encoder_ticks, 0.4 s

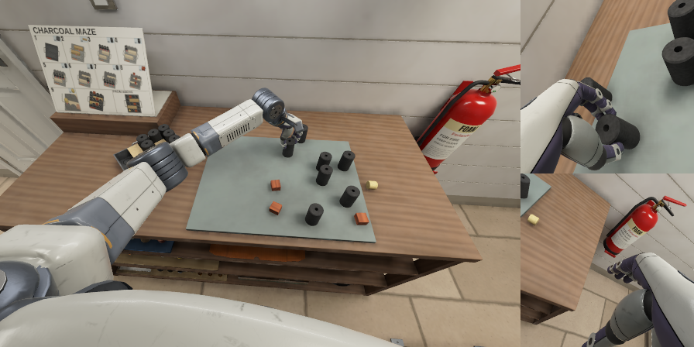R joints -28 60 64 120 77 -93 3, 360 -516 262, 0 0 -100, 100 0 0, 96, tips 15 -12 123, 21 106 124, 4 106 125, -13 107 122, -28 104 102. L joints 60 15 -59 68 51 -61 7, 688 25 74, 0 0 -100, -81 58 0, 33, tips 15 -20 124, 24 -69 126, 6 -69 126, -10 -40 62, -21 -39 56. Torso joints 665. Base. Head 12 52. Camera 123 16 599, 60 13 -79, 21 -98 0
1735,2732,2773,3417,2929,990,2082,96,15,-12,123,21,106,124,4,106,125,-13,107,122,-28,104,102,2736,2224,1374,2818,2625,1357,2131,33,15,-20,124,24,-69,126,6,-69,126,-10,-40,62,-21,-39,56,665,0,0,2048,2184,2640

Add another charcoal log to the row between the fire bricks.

1734,2731,2772,3418,2928,992,2082,96,15,-12,123,21,106,124,4,106,125,-13,107,122,-28,104,102,2772,2296,1395,2915,2673,1286,2144,19,17,-41,119,22,-59,122,6,-59,122,-10,-40,58,-21,-39,53,666,0,0,2048,2183,2640
